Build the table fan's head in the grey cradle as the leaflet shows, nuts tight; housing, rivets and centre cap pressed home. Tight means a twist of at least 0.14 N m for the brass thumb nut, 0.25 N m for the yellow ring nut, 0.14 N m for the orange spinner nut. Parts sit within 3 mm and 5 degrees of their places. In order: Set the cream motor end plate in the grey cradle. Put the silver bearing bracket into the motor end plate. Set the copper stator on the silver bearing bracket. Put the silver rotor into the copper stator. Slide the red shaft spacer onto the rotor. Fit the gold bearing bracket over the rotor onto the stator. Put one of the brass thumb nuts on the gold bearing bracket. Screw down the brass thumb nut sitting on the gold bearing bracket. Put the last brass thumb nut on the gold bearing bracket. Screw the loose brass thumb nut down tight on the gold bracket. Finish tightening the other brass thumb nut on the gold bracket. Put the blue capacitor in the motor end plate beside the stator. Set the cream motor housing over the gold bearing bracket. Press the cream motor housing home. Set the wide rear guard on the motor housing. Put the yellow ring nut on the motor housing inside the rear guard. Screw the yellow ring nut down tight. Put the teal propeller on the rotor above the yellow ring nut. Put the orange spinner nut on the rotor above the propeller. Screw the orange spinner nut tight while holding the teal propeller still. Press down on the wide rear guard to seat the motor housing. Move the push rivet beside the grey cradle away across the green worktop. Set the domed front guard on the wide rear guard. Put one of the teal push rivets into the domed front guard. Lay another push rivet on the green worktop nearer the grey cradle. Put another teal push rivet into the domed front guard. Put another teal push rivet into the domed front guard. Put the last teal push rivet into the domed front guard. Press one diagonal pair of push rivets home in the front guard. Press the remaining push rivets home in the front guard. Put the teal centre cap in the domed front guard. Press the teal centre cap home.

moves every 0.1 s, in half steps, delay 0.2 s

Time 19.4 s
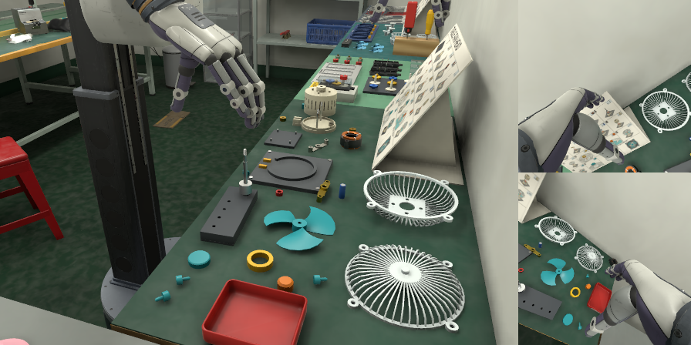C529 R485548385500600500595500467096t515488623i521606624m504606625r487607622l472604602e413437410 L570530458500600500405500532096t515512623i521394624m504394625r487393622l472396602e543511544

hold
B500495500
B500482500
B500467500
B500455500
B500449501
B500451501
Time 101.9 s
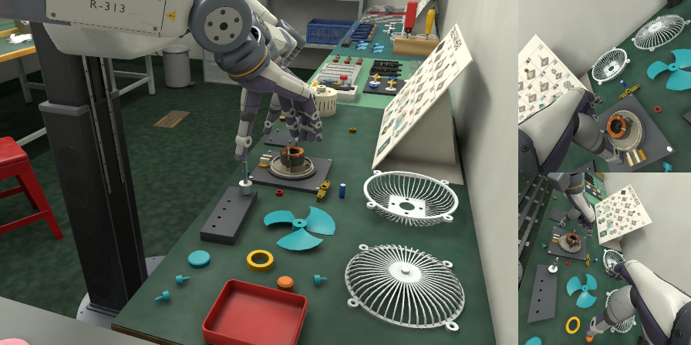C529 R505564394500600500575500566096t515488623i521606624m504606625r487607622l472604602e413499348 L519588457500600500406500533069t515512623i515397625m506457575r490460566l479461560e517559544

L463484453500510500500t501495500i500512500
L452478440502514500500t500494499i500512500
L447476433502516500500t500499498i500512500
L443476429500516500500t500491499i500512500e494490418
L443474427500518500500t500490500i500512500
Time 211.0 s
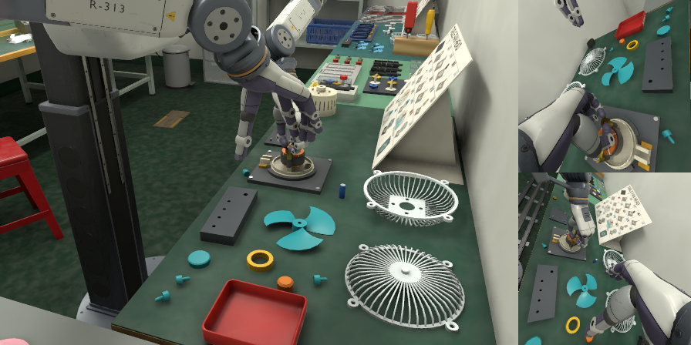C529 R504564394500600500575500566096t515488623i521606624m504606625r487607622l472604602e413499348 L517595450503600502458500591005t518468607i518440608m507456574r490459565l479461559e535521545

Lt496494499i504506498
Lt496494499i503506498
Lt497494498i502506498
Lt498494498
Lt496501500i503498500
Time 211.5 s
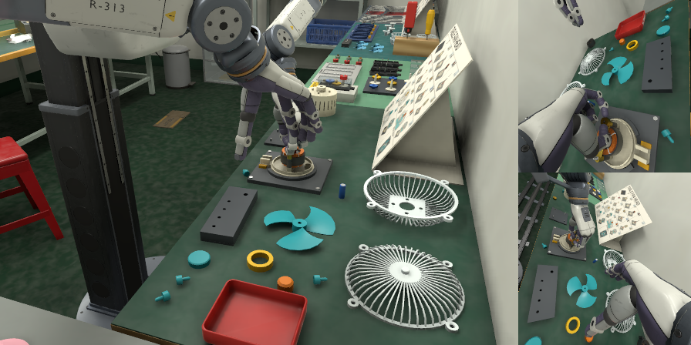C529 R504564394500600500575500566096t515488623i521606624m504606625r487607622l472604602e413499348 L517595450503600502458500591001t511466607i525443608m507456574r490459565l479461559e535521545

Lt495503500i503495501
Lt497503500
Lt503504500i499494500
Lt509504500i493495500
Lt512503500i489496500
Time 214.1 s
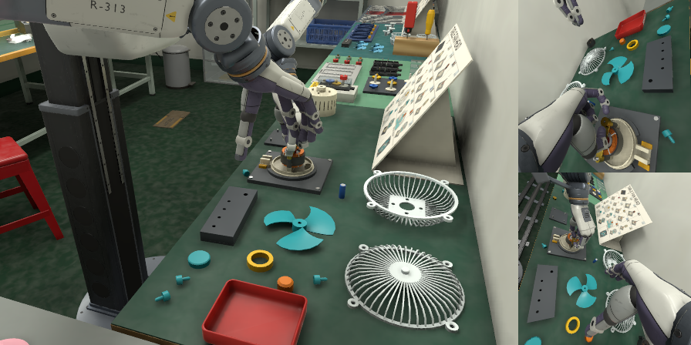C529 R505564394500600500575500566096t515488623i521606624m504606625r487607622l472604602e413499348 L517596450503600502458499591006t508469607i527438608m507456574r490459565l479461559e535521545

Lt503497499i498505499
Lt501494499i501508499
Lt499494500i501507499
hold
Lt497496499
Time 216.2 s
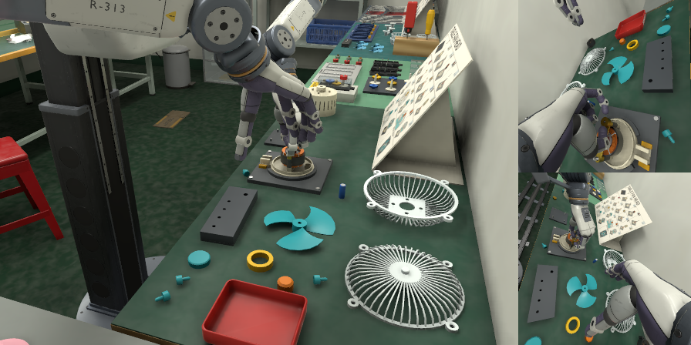C529 R505564394500600500575500566096t515488623i521606624m504606625r487607622l472604602e413499348 L517596450503600502458500591008t511470607i525437608m507456574r490459565l479461559e535521545

Lt502501500i497498500r500501501
Lt504500499i494499499
L500502500
hold
L502506502498500502500i500501500
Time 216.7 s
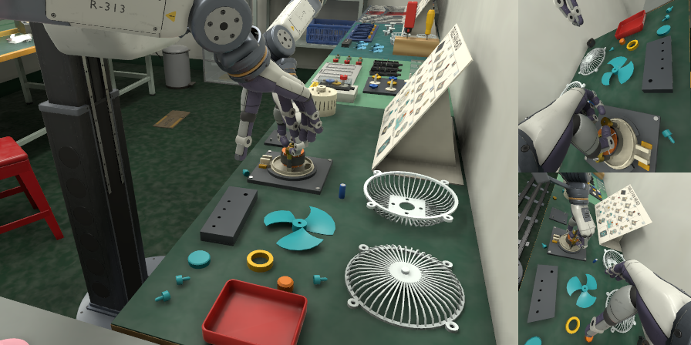C529 R505564394500600500575500566096t515488623i521606624m504606625r487607622l472604602e413499348 L517596450503600502458500591011t517471607i519434608m507456574r491460566l479461559e535521545

L502508502
L502508502498500504500
L502506502
L502504502498500502500
hold
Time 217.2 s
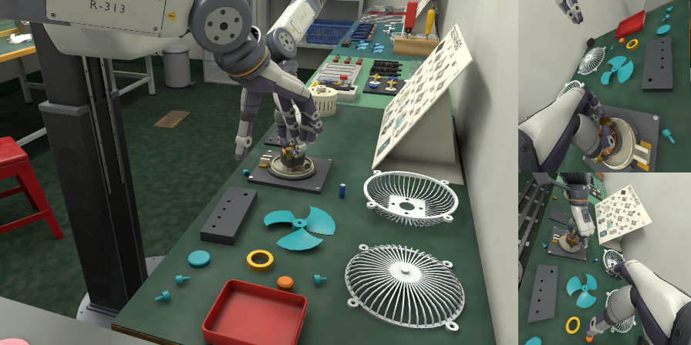C529 R505564394500600500575500566096t515488623i521606624m504606625r487607622l472604602e413499348 L517597450501600501458500591009t517470606i518436608m507456574r491460566l479461559e535522546

hold
Lt500498500i500502500
Lt500496500i500505500
hold
Lt501496500i501505500
Lt500501500i500501499
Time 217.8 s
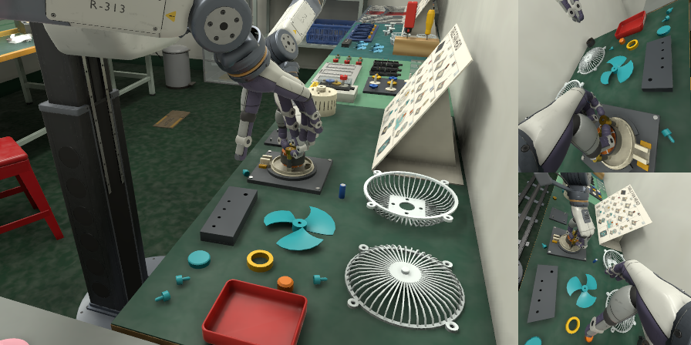C529 R505564394500600500575500566096t515488623i521606624m504606625r487607622l472604602e413499348 L517597450500600500458500591007t517469606i518437608m507456574r491460566l479461559e535522547

Lt501499499i501502498m500500498r500500497l500500498
L500500500m500500497
Lt501497499i501503499l500500497
Li500503499m500500497r500500497
Lm500500497l501499498
Lm500500497r499500497l500499498
Lm500500497r499499498
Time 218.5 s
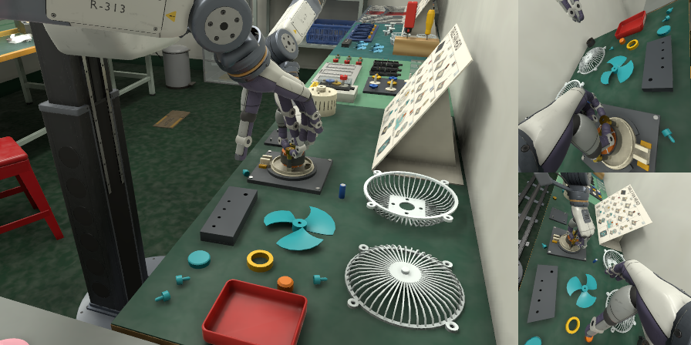C529 R505564394500600500575500566096t515488623i521606624m504606625r487607622l472604602e413499348 L517597450500600500458500591005t518468606i518439608m507456570r491460563l479461556e535522547

hold
hold
Lr500499498l500499499
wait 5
Li500502499m500500501r500500501l500500501
Lt500501500i500497500m500500502r500500502
Lt500503500i500495500m500500503r500501503l500500502
Lt501502500m500500503l500501502
Lm500500503r500500502l501501502
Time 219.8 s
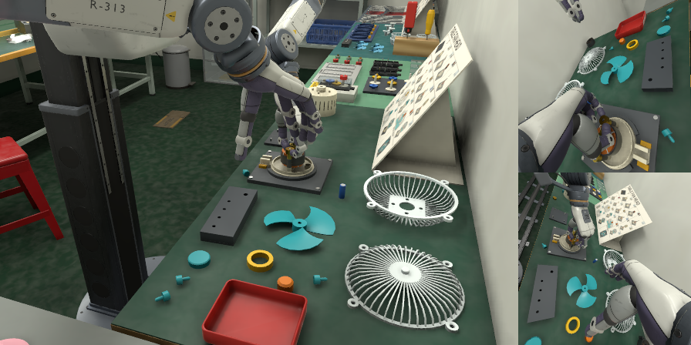C529 R505564394500600500575500566096t515488623i521606624m504606625r487607622l472604602e413499348 L517597450500600500458500591006t518468606i518438608m507456568r490458560l478459554e535522547

Lt502500500r500500502l501500502
Lm500500502
Lt501499500i500502500
Lt500497499i500506499r500500501l500500501
Lt500494499i501508499m500500501
Lt499494499i501507499r500500501
Lt498495499l500500501
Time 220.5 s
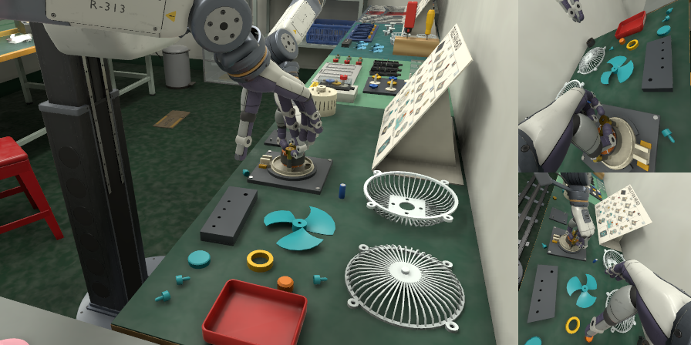C529 R505564394500600500575500566096t515488623i521606624m504606625r487607622l472604602e413499348 L517597450500600500458500591008t520469606i518436608m507456572r490459563l479459557e535522547

Lt497496498r500500501
Lt496496498i502505498m500500501
Lt496495498i503505498
Lt495494499i504506498
Li504506498
Lt496493498i503506498
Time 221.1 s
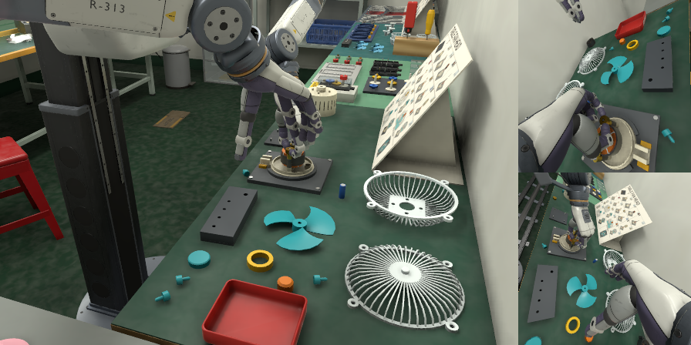C529 R505564394500600500575500566096t515488623i521606624m504606625r487607622l472604602e413499348 L517597450500600500458500591004t516467606i520439608m507456573r490459565l478459559e535522547

Lt498493498i502506498
Lt497498500i502502500
Lt496501500i503499500
Lt496502500i504497500
Lt498503499i501496499
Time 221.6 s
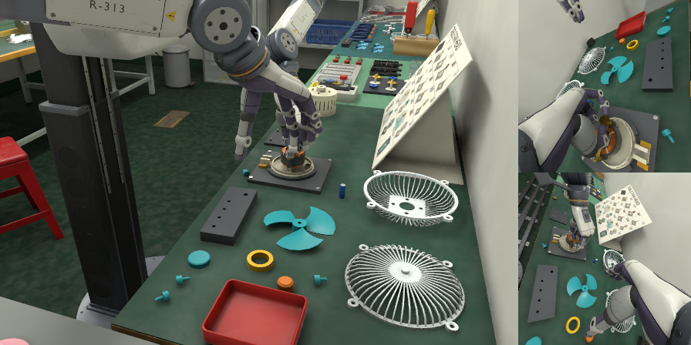C529 R504564394500600500575500566096t515488623i521606624m504606625r487607622l472604602e413499348 L517597450500600500458500591001t509465607i527442608m507456574r490459565l478459559e535522547

Lt504503500i496495500
Lt509504500i491495500
Lt511504500i489496500
Lt509501500i493500500
Lt504498499i497504499
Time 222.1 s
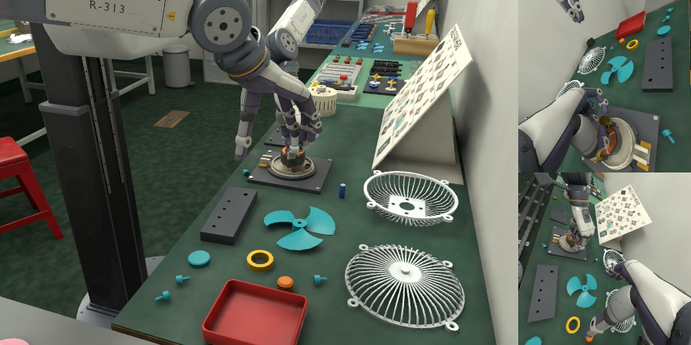C529 R505564394500600500575500566096t515488623i521606624m504606625r487607622l472604602e413499348 L517597450500600500458500591007t511468606i525436608m507456574r490459565l478459559e535522547

Lt501495500i500507499
Lt500494499i501507499
Lt499495499i501505499
Lt498496499
Lt497496498i502505498
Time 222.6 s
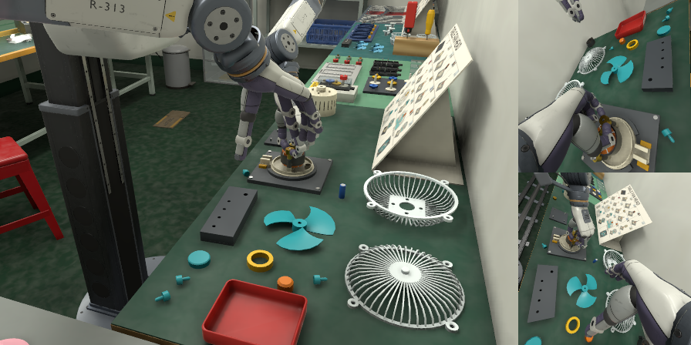C529 R505564394500600500575500566096t515488623i521606624m504606625r487607622l472604602e413499348 L517597450500600500458500591005t519468606i518439608m507456574r490459565l478459559e535522547

Lt496495498i503505498
Lt496495498i504505498
Lt495494499i503506498
Lt496493499i503506498
Li502507498
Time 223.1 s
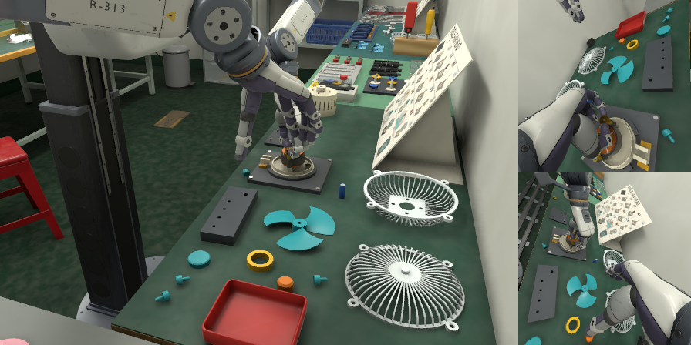C529 R505564394500600500575500566096t515488623i521606624m504606625r487607622l472604602e413499348 L517597450500600500458500591004t514467606i522439608m507456574r490459565l478459559e535522547

Lt499493498
Lt496500499i502500499
Lt495502499i503497499
Lt496503500i502496500
Lt501503500i498495500
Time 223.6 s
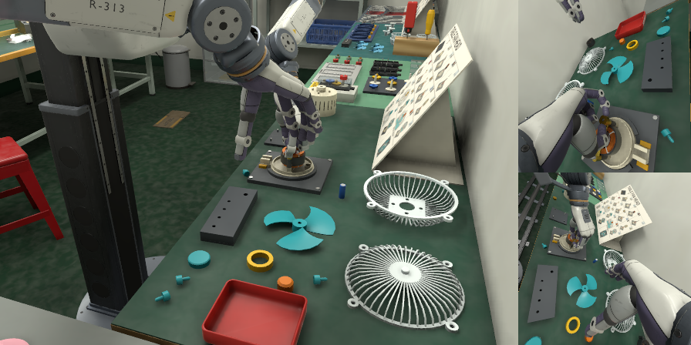C529 R504564394500600500575500566096t515488623i521606624m504606625r487607622l472604602e413499348 L517597450500600500458500591001t509465606i527442608m507456574r490459565l478459559e535522547

Lt507504500i493495500
Lt511504500i489496500
Lt510503500
Lt506499500i495502500
Lt502496499i499506499
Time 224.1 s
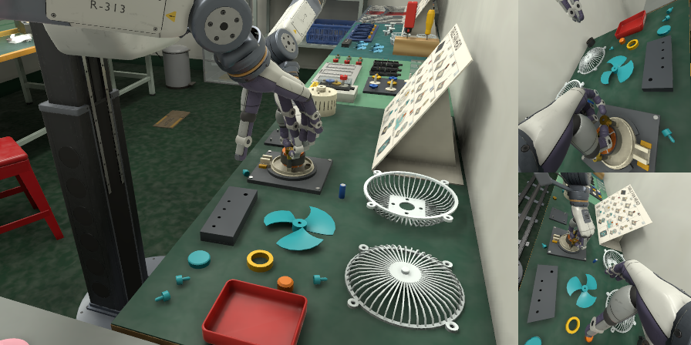C529 R505564394500600500575500566096t515488623i521606624m504606625r487607622l472604602e413499348 L517597450500600500458500591009t515470606i520435608m507456574r490459565l478459559e535522547

Lt501494499i501508499
Lt499495499
hold
Lt497496499i501504498
Lt497496499i503504498
Lt496495499i504505498
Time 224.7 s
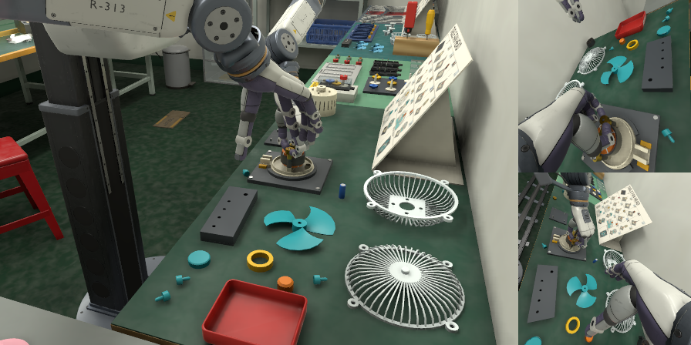C529 R505564394500600500575500566096t515488623i521606624m504606625r487607622l472604602e413499348 L517597450500600500458500591004t518467606i518439608m507456574r490459565l478459559e535522547

Lt495495498i504505498
Lt495494498i503506498
Lt496493498i502506498
Li502506498
Lt497498500i503502500
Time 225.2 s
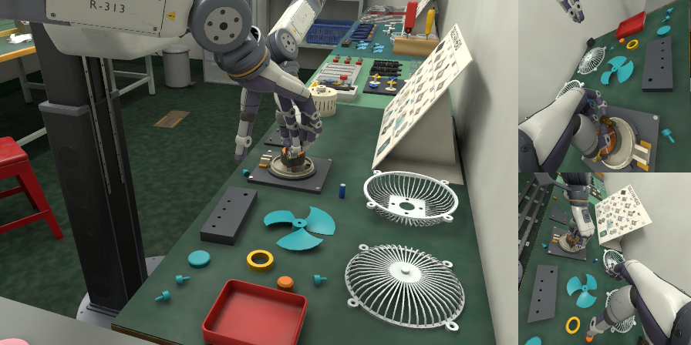C529 R504564394500600500575500566096t515488623i521606624m504606625r487607622l472604602e413499348 L517597450500600500458500591003t512466606i524440608m507456574r490459565l478459559e535522547

Lt496501500i504498500
Lt495502500i503497500
Lt499503500i500495500
L502500500t504504500i494495500
Lt510504500i490495500
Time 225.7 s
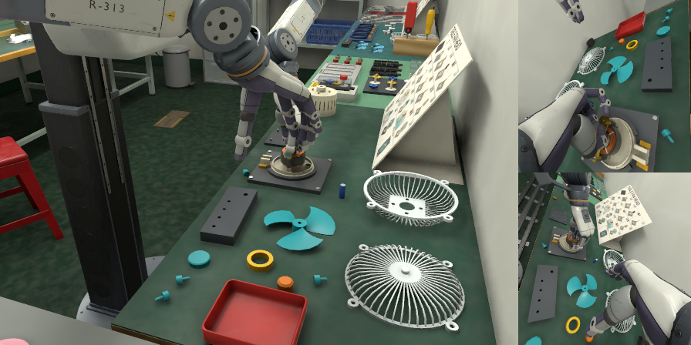C529 R504564394500600500575500566096t515488623i521606624m504606625r487607622l472604602e413499348 L517597450500600500458500591002t507466606i530440608m507456574r490459565l478459559e535522547

Lt511504500i490497500
Lt508501500i494500500
Lt504497499i498504499
Lt500494499i500507499
Lt499494499i501507499
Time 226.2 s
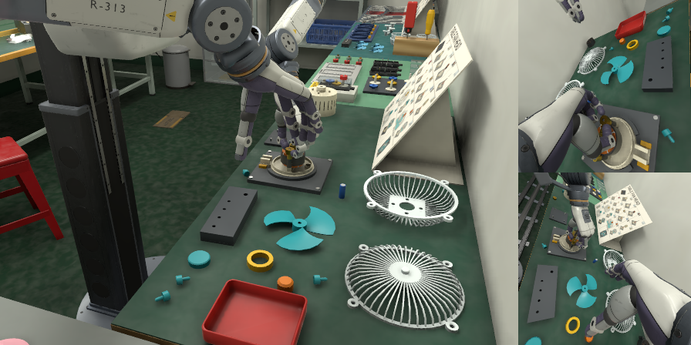C529 R505564394500600500575500566096t515488623i521606624m504606625r487607622l472604602e413499348 L517597450500600500458500591009t519470606i518435608m507456574r490459565l478459559e535522547

Lt498496499
Lt498496499i501505498
Lt497496499i502505498
Lt496495499i503505498
Lt495495498i504505498
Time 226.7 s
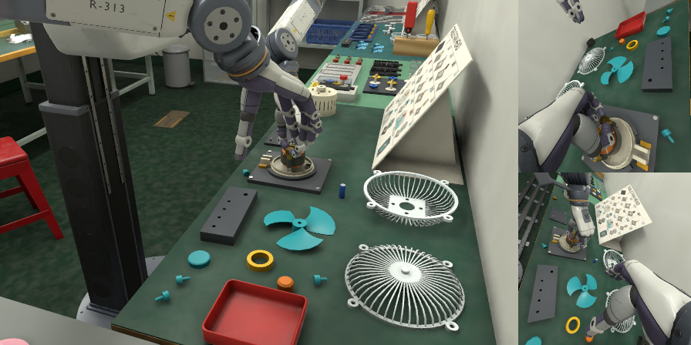C529 R504564394500600500575500566096t515488623i521606624m504606625r487607622l472604602e413499348 L517597450500600500458500591004t518467606i518439608m507456574r490459565l478459559e535522547

Lt496494498i504505498
Lt496493498i503506498
Lt497493498
Lt496498500i502502500
Lt496500500i503499500
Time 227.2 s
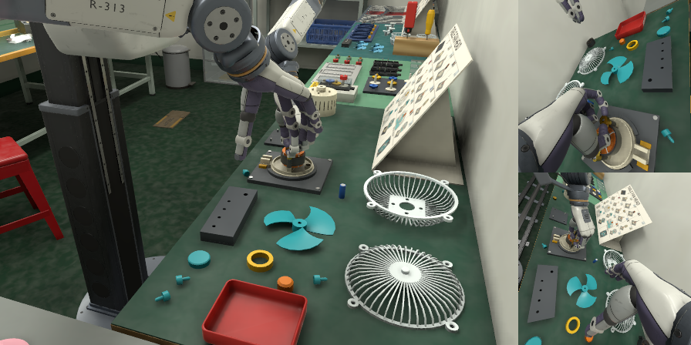C529 R504564394500600500575500566096t515488623i521606624m504606625r487607622l472604602e413499348 L517597450500600500458500591002t511466607i525441608m507456574r490459565l478459559e535522547

Lt495502500i504497500
Lt498502499i502496499
L502500500t503503500i497495500
Lt508504500i491495500
Lt511504500i489496500
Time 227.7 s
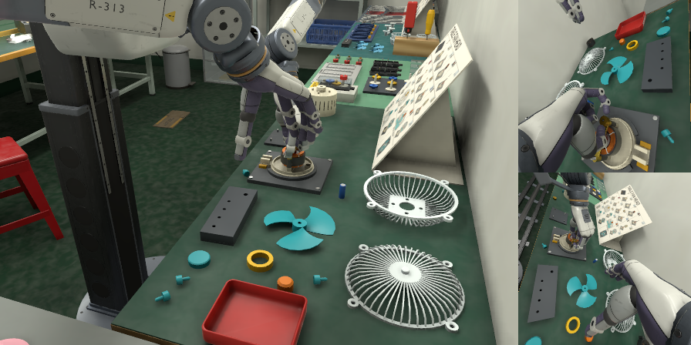C529 R504564394500600500575500566096t515488623i521606624m504606625r487607622l472604602e413499348 L517597450500600500458500591003t507466606i529439607m507456574r490459565l478459559e535522547

Lt509502500i492499500
Lt505499499i496503499
Lt502496499i500507499
Lt500494499i501508499
Lt499495499
